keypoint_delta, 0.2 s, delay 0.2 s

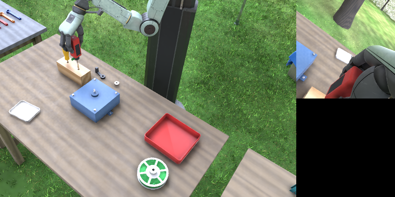R -302 804 1049, 0 100 -2, -62 -2 -79, 35, tips 18 28 148, 31 83 150, 7 83 150, -14 52 68. Camera 1021, 6 74 67, 100 -7 0

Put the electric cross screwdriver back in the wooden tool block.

R500523500491500488509501512t504538487i498480494m500481492r500500500
